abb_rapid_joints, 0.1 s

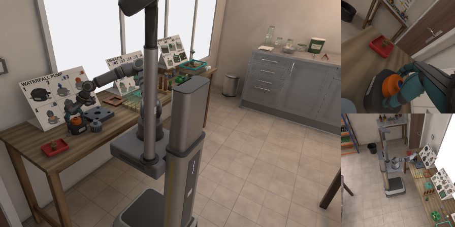R joints 47 56 71 106 -36 33 -38, 484 152 72, 1 -1 -100, 37 93 -1, 67, tips 13 -1 104, 18 79 105, 4 79 105. Torso joints 514. Base. Camera -546 783 770, 46 -74 -49, -83 -55 6
MoveAbsJ [46.9,55.7,71.1,106.1,-35.9,33.3,-38.1], vmax, fine, tool0;
g_MoveTo 66.8;
Set_thumb [12.9,-0.5,104.4];
Set_index [18.1,78.8,105.4];
Set_middle [3.5,78.9,105.5];
Set_torso [513.7];
Set_base [0.0,0.0,0.0];

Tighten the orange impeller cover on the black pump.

MoveAbsJ [40.4,71.8,77.3,87.5,-35.9,62.4,-70.6], vmax, fine, tool0;
Set_thumb [13.2,-0.7,104.4];
